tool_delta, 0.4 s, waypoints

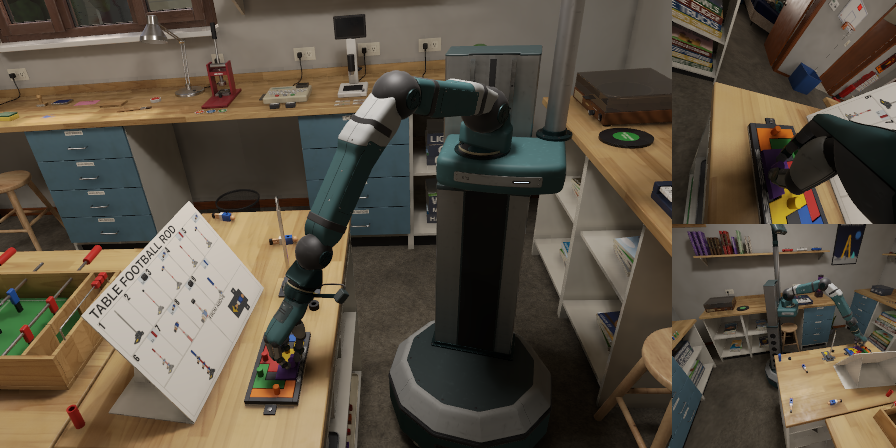R -162 766 747, 5 100 0, -77 4 -64, 2, tips 15 34 124, 16 58 125, 6 44 69. Base. Camera 1608, -5 51 86, 100 9 0

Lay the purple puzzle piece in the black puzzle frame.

R500499505496500500498t500502499i500497500m500500501 B500500500
